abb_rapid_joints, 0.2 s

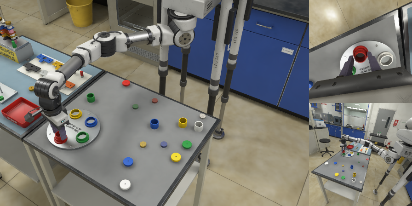R joints 40 95 -87 52 -89 95 -157, 898 -162 47, 1 0 -100, -18 -98 0, 41. Torso joints 522. Base. Camera 1393 579 972, -62 -39 -69, -53 85 0
MoveAbsJ [39.9,94.7,-86.7,52.0,-88.6,94.7,-157.2], vmax, fine, tool0;
g_MoveTo 41.2;
Set_torso [522.5];
Set_base [0.0,0.0,0.0];

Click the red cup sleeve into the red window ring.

MoveAbsJ [39.8,95.5,-86.4,51.6,-88.2,95.5,-157.4], vmax, fine, tool0;
Set_base [0.0,0.2,0.0];
